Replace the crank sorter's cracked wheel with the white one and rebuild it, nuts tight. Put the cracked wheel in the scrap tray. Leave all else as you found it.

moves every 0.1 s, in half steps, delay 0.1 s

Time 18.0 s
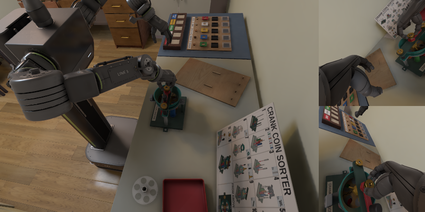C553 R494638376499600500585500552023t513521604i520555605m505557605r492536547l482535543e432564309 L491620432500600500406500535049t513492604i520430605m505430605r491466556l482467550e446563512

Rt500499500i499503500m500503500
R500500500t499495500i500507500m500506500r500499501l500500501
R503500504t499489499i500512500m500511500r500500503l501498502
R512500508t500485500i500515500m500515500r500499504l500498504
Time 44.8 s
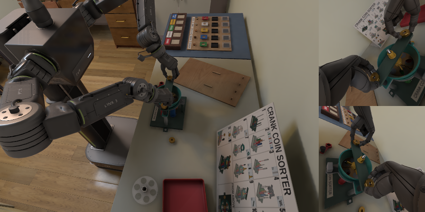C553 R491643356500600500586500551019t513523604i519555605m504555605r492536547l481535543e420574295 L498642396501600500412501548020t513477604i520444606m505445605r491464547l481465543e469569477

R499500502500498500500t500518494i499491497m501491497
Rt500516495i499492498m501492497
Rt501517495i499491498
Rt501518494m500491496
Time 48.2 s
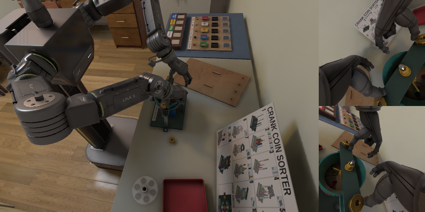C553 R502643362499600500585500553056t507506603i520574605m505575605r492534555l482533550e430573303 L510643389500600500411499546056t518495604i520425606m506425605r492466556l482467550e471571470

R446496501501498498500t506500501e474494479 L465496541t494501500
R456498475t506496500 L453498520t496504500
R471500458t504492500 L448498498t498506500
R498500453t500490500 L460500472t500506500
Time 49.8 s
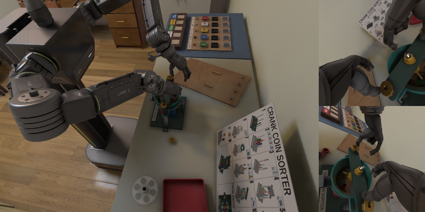C553 R496643364500600500584500554051t517511605i520574605m505575605r492534555l482533550e426572300 L506642396500600500410500543054t510492604i520425606m506425605r492466556l482467550e470570475

R524500458t498492500 L479500455t502504500e506496459
R541500479t494494499 L507500452t505502500e507498452
R549500503t492499500 L529500461e507506457
R540500528t492504500 L546500482t505496501
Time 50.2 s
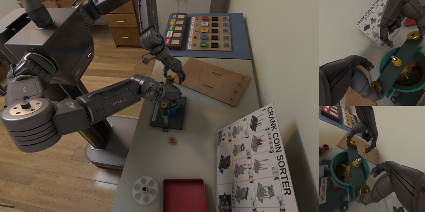C553 R498643357500600500584500553066t518496604i520574605m505575605r492534555l482533550e426576298 L503642390500600500410500544063t512501604i520425606m506425605r492466556l482467550e471570469

R526498548t495508500 L550500506t501495501
R500498553t500509501 L538498531498498499500t499494501
R474496547t503506501 L516496547t496496500
R454496523t506503501 L489496548
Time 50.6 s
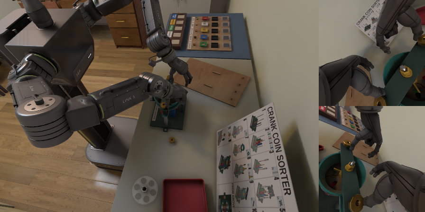C553 R502643363500600500584500554056t507506604i520574605m505575605r492534555l482533550e430575302 L511643390499600500410499543056t516494605i520425606m506425605r492466556l482467550e471571470

R446496497t505500500e474492479 L464496539t497502499
R458498472500498500500t503498500e470496475 L453498516
R476500456t500496500 L452500495t500503500
R503500455t499496500 L464500472502498501500t501503500
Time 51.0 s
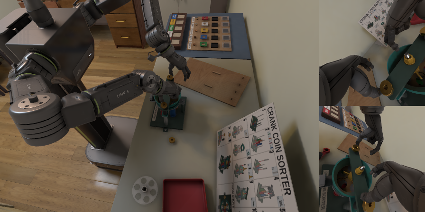C553 R495642363500600500584500554055t516507605i520574605m505575605r492534555l482533550e425574299 L506642396500600499410500543057t510495604i520425606m506425605r492466556l482467550e470570475

R525500461t496497500 L483500457t503501500
R541500484t495501500 L506500454
R548500507 L530500463t503497501
R538498531t498505500 L544500485t500496501e506506474
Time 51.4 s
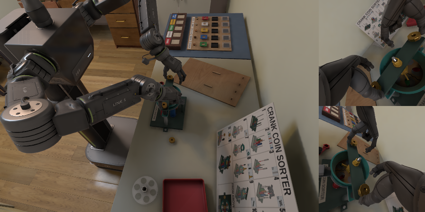C553 R498643357500600500584500555062t511500604i520574605m505575605r492534555l482533550e426576299 L503642389500600500409500542061t514499604i520425606m506425605r492466556l482467550e471570469

R522498548t501505500 L547498509t498495501
R494498550t503504500 L534498531t497497500
R469498543t504502500 L514498546499498497500
R453498520t504499500e489488495 L489498548t496501499
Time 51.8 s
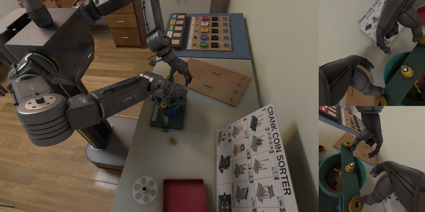C553 R502643363499600500584500555055t510507604i520574605m505575605r492534555l482533550e430575302 L510642390499600500409499542055t514493605i520425606m506425605r492466556l482467550e471571470

R449498496 L467498538t498503499
R454498467t501496500 L447498519
R462498449 L437498502t501504500
R476500451t498497500 L446500492t502503500
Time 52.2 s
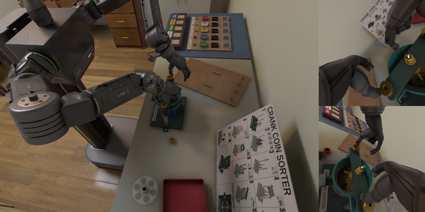C553 R495642363500600500584500555056t516506604i520574605m505575605r492534555l482533550e425574298 L506642396501600500409501541057t510495604i520425606m506425605r492466556l482467550e470570475

Rt497498500 Le499492493
Rt498499500 Lt501500500
Rt499500500
R496498503
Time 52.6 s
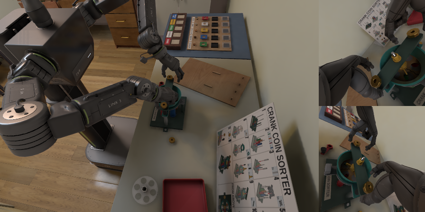C553 R493643357500600500584500555059t513503604i520574605m505575605r492534555l482533550e422575296 L500642395501600500409500541059t512497604i520425606m506425605r492466556l482467550e470569474

Rt500501500
hold
hold
R493498497t500503500i500499500m500498500 L492498503t501497500m500502500
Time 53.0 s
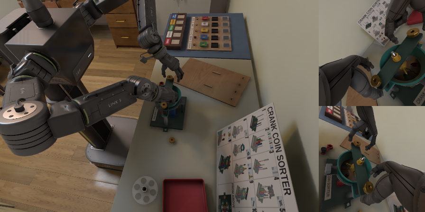C553 R493643358500600500584500555058t513504604i520574605m505575605r492534555l482533550e422575296 L500642395500600500409500541059t512497604i520425606m506425605r492466556l482467550e470569474

R489498495t500508500i500493500m500493500 L489496506t501491500i500506499m500507500
R487498494t500513500i500488500m500488500 L486496507t500487500i500511499m500512500
R487498494t500512500i500488500m500488500 L486498507t500487500i500512500m500512500
Rt500511500i500488500m500488500 Lt500489500i500512500m500512500
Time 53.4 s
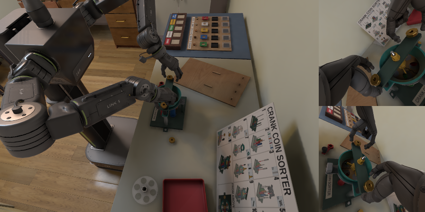C553 R491642357500600500584500555039t513514604i520565606m505565605r492534555l482533550e420575295 L499642395500600500409500541040t513487604i520434605m506434605r492466556l482467550e469568475

Rt500509500i500494500m500495500 L492500503m500505500
R496498500t500502500i500494500m500495500 Lt500497500i499501500r500500499l500500499
Rt500499500i499498500m500499500 Lt501493499i499501500m500503499r500500498l500500498
Rt500504499i499496499m500497499 Lt501488497i499504499m499505498r500500497
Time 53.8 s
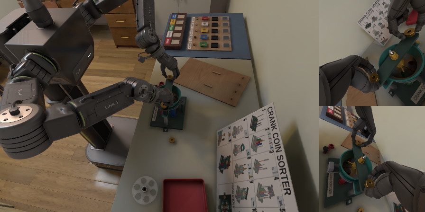C553 R491642356500600500584500555024t513520605i520556606m505557606r492534555l482533550e420575294 L498642396500600500409500541025t512479604i520442605m506442605r492466555l482467550e469568475

Rt501511497i499494498m500495498r500500498l501500498 Lt501491497i500503499m499504498l501500498
Rt501514496i499493497m500493497 L499498502t501489497i500506499m500506499r500500498l501500498
Rr500500497l501500498 Lm500506499r500500498
Rt501513497i499492498m499492498l501500498 Li499506499r500500498l500500498
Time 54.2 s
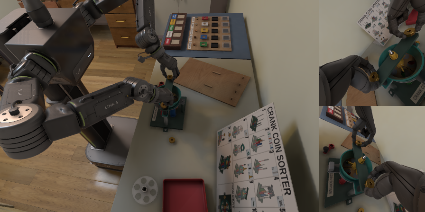C553 R491642356500600500584500555021t513522604i520555605m506556605r492534553l482533548e420575294 L498642396500600500409500541021t513477604i520443605m505444605r492467552l483467547e469568475

Rr500500498 Lt501488497m500506498r500500498l500500498
Rr500500498l500500498 Li499506499r500500498
Rr500500498l500500498 Lt501487497r500500498l500499498
Lr500499498
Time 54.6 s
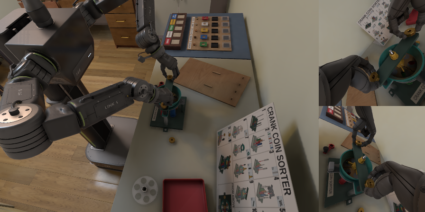C553 R491642356500600500584500555020t513522604i520554605m504556605r492533551l483533546e420575294 L498642396500600500409500541021t513477604i519443605m505445605r492467550l482467545e469568475

Rt500511497i499494498m501494497r500500498l500500498
Rt500509498i499495499m501495498
R497496501r500501498l500501499 L497496501
R497484501 L497482501
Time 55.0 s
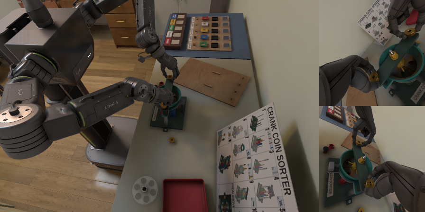C553 R491642356500600500584500555021t513522604i520555605m506556605r492533549l482533544e420575294 L498642396500600500409500541021t513477604i519443605m505445605r492466548l482466544e469568475

R497468501 L497466501r499499499l500499499
R501454498 L498454508
R505452494500502500500e491480500 L500454518
R516470481500508500500r499501499l500501499e498486504 L505480542500502500500
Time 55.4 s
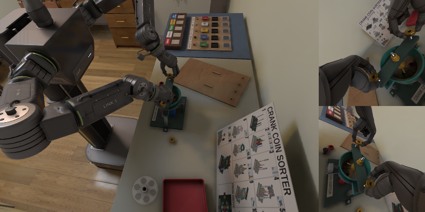C553 R491638356500600500584500555021t513522604i520554605m506556605r492534548l482534543e418573294 L498637396500600500409500541021t513477604i519443605m505444605r491465547l482465543e468566477

R527494471500514500500 L509516562
R534516465500520500500 L512556569t500487496i499507498r500499499e496532551
R536528466500520500500 L510586564e503548541
R533536467500518500500 L509612553e511564527
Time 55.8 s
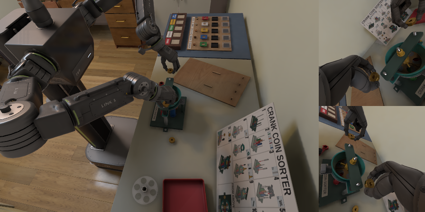C553 R495637351500600501588500548021t512522604i520554605m506556605r491535547l482535543e419573294 L500640404501600500409500542021t512477604i519443605m505444605r491465547l482465543e467569485

R528544469498516499500 L506630545e516578518
R531562466498518499500e521542503 L504638539500502500500e517590515
R537580460498520499500 L503634537e511606518
R544600452500524500500 L501612531e506594520
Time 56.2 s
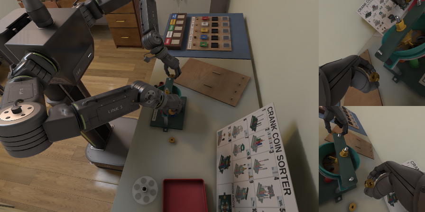C553 R500645346499600500592500540021t512522604i520554605m506556605r491535547l482535543e422578295 L501660411500600500409500542021t512477604i519444605m505444605r491464547l482465543e469582488

R549612448501526498500t501511497i499494498m499494498r500501500 L500588524
R546608449501526498500t502513497m499493498 L500562515
R542600453499526497500t502514496i499493498 L498546510
R537590458499522497500 L497538505
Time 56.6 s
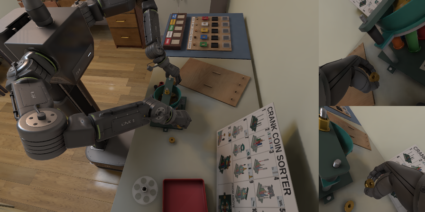C553 R508661338499600501596501527021t513522604i520554605m505556605r491536547l482535543e427586297 L502674415500600500410500543021t512477604i519444605m505444605r491464547l482465543e469592490

R532582464498518499500t501514496 L498532504
R523568473498514499500m500493497 L498528504
R515554483 L499522502
R507542490 L497514501
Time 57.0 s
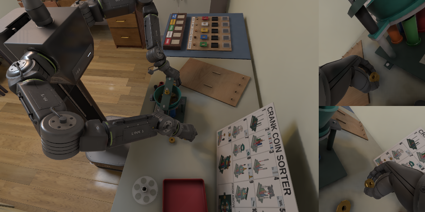C553 R513674333499600500598501518020t513522604i520554605m505556605r491536547l482535543e431594300 L502679415500600500410500543021t512477604i519444605m505444605r491464547l482465543e469596489

R503534495t500511497i499494498m500494498
R500528500t500509498i499495499m501496499 L497502501
R500522500 Lt502487497
Rm500495498
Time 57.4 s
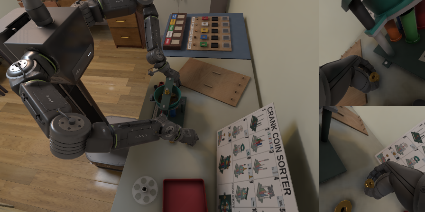C553 R514680332500600500599500516021t513522604i520554605m505556605r491536547l482535543e432597301 L502681415500600500410500543020t512477604i519444605m505444605r491464547l482465543e469597489

hold
hold
R497500501
hold
hold
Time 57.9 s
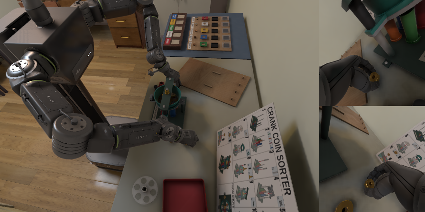C553 R514681331500600500599500516021t513521604i520554605m505555605r491536547l482535543e432598302 L502681415500600500410500543021t512477604i519444605m505444605r491464547l482465543e469597489

Lt501493498i500503499m500503499
L497498501t499500500i500501500m500501500
Lt500501500i500499500m500499500
L499496502t500501500i500498500m500498500
L499486502t500501500i500497500m500497500
L498472499t500502500i500497500m500497500
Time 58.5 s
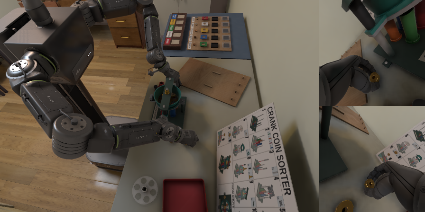C553 R514681331500600500599500516021t513521604i520554605m505555605r491536547l482535543e432598302 L502681415500600500410500543025t512480604i520442605m505443605r491464547l482465543e469596489

L497446492500498500500t500508500i500492500m500492500r500500502l500500502
L495418482t500513500i500487500m500487500r500501503l500501503
L493392468500494500500t500515500i500486500m500485500r500502506l501502505e504434482
L489374453500492500500r500500504l500501503e506424474
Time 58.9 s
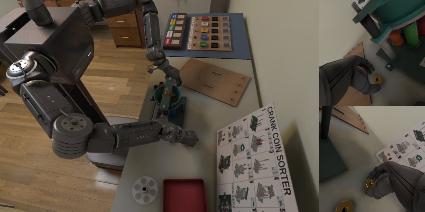C553 R514681332500600500599500516021t513521604i520554605m505555605r491536547l482535543e432598302 L502672414500600500409500542046t512489605i520431605m505432605r491465549l482466545e469590490

L487366443501490498500r500500502l500500503e506420463
L485364438501488498500r500500502l500500502e505420452
L484378426501486498500e507428437
L481394414500484500500r500500502e509440418
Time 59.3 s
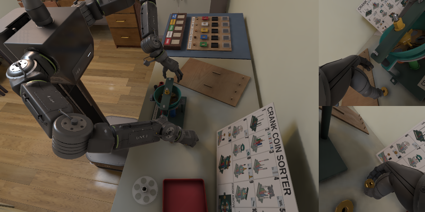C553 R514681331500600500599500516021t513521604i520554605m505555605r491536547l482535543e432598302 L500652405501600500407501537060t512497604i520424605m505424605r492466553l482467549e470578483

L477426392498480499500l501500501e514460390
L476454376499476497500r500500501e512466362
L477476379499476497500e504468359
L478488395499480497500e498478373
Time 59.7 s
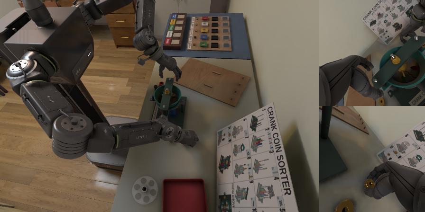C553 R514681331500600500599500516021t513521604i520554605m505555605r491536547l482535543e432598302 L497640389502600500403502526061t512497604i520424605m505424605r492466555l482467550e472571464

L482494425499486497500
Rt500512497i499494498 L488496455
Rt501513496 L493498477498496499500
Rt501515496i499493498m500494498
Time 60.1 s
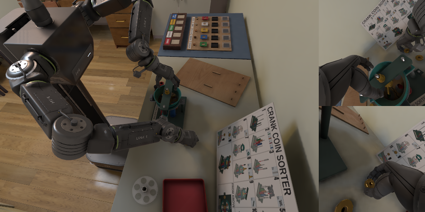C553 R514681331500600500599500516021t512521604i520554605m505556605r491536547l482535543e432598302 L495639377503600500402503518061t512497604i520424605m505424605r492466555l482467550e471570453

Rt501512497i499494498
hold
Rt501510498i499495499m500496499
hold
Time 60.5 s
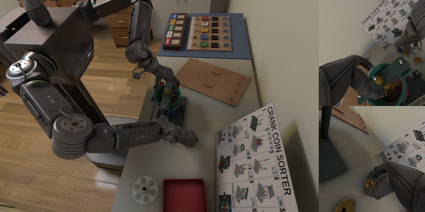C553 R514681331500600500599500516021t512521604i520554605m505556605r491536547l482535543e432598302 L495639376502600500402503518061t512497604i520424605m505424605r492466555l482467550e471570452

hold
Rm500495498
hold
L500498504
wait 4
Rt501505499i499498499m500498499 L498510504t500494500i500505500m500506500
R496498503t499500500i500499500m500499500 L498522504t500489500i500511500m500511500
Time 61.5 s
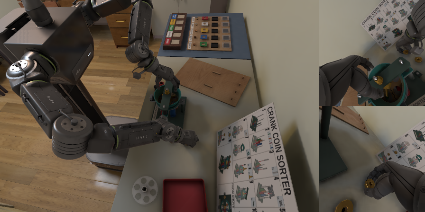C553 R514681331500600500599500516021t512521604i520554605m505556605r491536547l482535543e432598302 L495639376503600500402503518060t512497604i520424605m505424605r492466555l482467550e471570452

Rt500499500i500501500m500501500 L496534503t500488500i500512500m500512500
Rt500499500i500502500m500502500 L496538503t500489500i500512500m500511500
Rt500498500i500503500m500502500 L496534503t501498500i500501500m500501500
Rt500497500i500503500m500503500 L499524502t501491499i500504499m500504499r500500499l500500499
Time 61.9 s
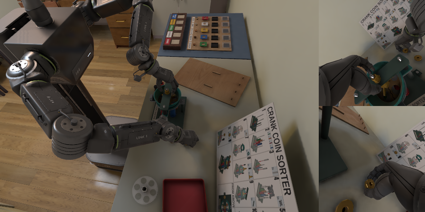C553 R514681331500600500599500516025t512519604i520556605m505558605r491536547l482535543e432598302 L495644376502600500402502518033t512484605i520439605m505438605r492466555l482467550e472573452

Rt500492500i500510500m500508500r500500502l500499503 Lt501500500i500502500m500501500r500500501l500500501
Rt501491500i500512500m500510500r500499503 Lt500492499i500506499m500506499r500500499l500500499
Ri500509500r500498506l500499505 Lt501485496i499510498m499509497r500500498l500500498
R499498502l500500503 Lt501479495i499511498m499510497
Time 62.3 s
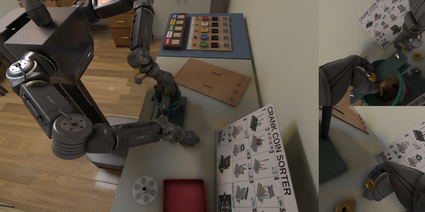C553 R514681331500600500599500516043t512511605i520567606m505567605r491535550l482534545e432598302 L495646376503600500402503518032t513484605i520439605m506439605r492466554l482467549e472574451

Rt500499500r500500503l500500502 Lr500500498l501500498
Rr500500502l500500501 Lt502479495i499511498m500510498r500500498l501499498
Rr500500502 Lm500510497r500500498
Rl501500501 L498500504t502479494r500500498l500500498
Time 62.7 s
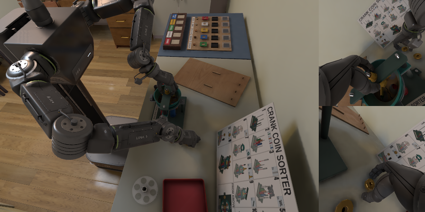C553 R514681331500600500599500516047t513509604i520569606m505569605r492534554l481534548e432598302 L495646376503600500402503518030t512483604i520440605m505440605r492466552l483466547e472574451

hold
Lr500500498l500500498
Rl500499501
L498498504t502480495r500499498
L498488504
R498496504 L498474504e496484503
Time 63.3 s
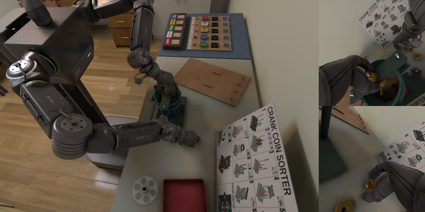C553 R514681331500600500599500516047t513509604i520569606m505569605r492534555l482533550e432598302 L495646376502600500402502518030t513483604i520440605m505440605r492465548l482466544e472574452

R496486503 L499456502t501482496i499510498m500508498r500499499l500499499e493472506
R496470505 L499440502t501483496i499509498
R493440510 L502426505t501484496
R490412522500502500500 L510422516i499508498m500507498
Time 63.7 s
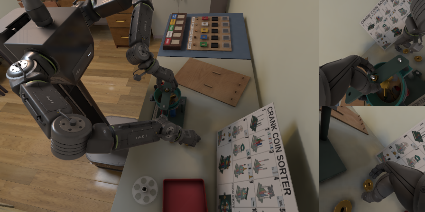C553 R514678331500600500599500516047t513509604i520569606m505569605r492534555l482533550e432596301 L495639376503600500402502518031t513483604i520440606m506440605r492464547l482465543e471570453

R481388542 L533444533498506499500t501485497
R471376562500504500500e484438488 L557476553500512500500t501484496
R464374578500504500500e486434493 L582512571500518500500t501482496i499509498m499508498
R461374588500504500500e494432504 L597536585500520500500m499509497
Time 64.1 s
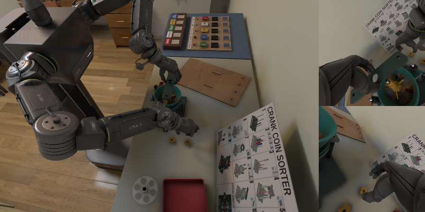C553 R511660339500600500599500515047t513509604i520569606m505569605r492534555l482533550e429587298 L502633382502600500403502523031t513483604i520440605m506440605r492464547l482465543e471568461

R458380589500504500500e498436510 L605552591498520499500t501481495i499510498e506542576
R460386585500504500500e500440513 L606560594498520499500
R462408577502504501500e507450519 L606564594499520497500
R464434572501504503500 L605570591501520498500
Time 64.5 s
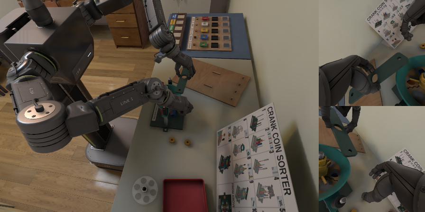C553 R505642352501600500599499512047t513509604i520569606m505569605r492534555l482533550e428577299 L519642396502600499406502533030t512483604i520440606m505440605r492464547l482465543e472574473

R461462583501504503500 L604576589501520498500t502482496i499509498
R456480599499506502500 L601582587501520498500
R453492606500506500500 L599586586499518497500
R454496598 L599586586499518497500t501483496m500508498
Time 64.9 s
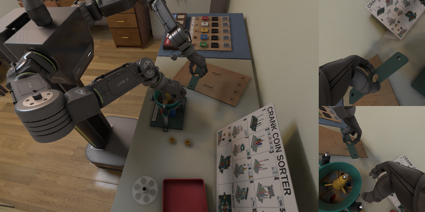C553 R499637366500600500600500509047t513510604i520569606m505569605r492534555l482533550e432573304 L535654409502600499410502544030t513483604i520440606m505440605r492464547l482465543e473584478

R463498573500504500500 L597584585499518497500
R475498548 L593580579499518497500
R486498525 L578568565499516497500t501484496i499508498
R492498512 L560558550499512497500t501485497m499507497
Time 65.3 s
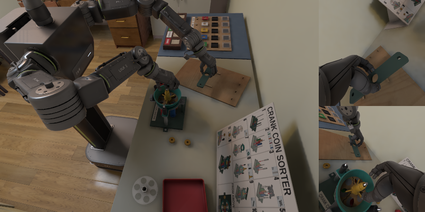C553 R495637376500600500600500508047t513510604i520569606m505569605r492534555l482533550e436572309 L550667422502600499415502552031t512483604i520440606m506440606r492464547l482465543e473598477

L539544534499508497500
L523536522t502484496
L512532512t502481496i499509498m500508498
L506530507t502479494i499510497m500509497
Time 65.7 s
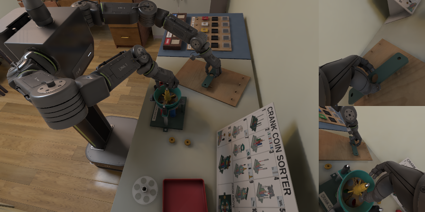C553 R494637376500600500600500508047t513510604i520569606m505569605r492534555l482533550e436572309 L556674427502600498417503555031t513483604i519440605m505440605r492464547l482465543e473607472

L501528503500500500500
L497524501
Li499511498m500510497
hold
